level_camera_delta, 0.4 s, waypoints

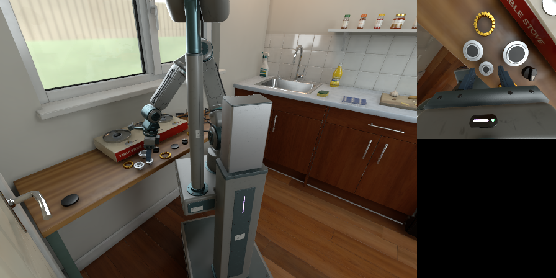R -293 554 832, -18 98 -4, -18 1 98, 52. Base. Camera 605, 0 48 88, 100 0 0

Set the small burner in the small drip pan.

R500527499500500500500 B500500500
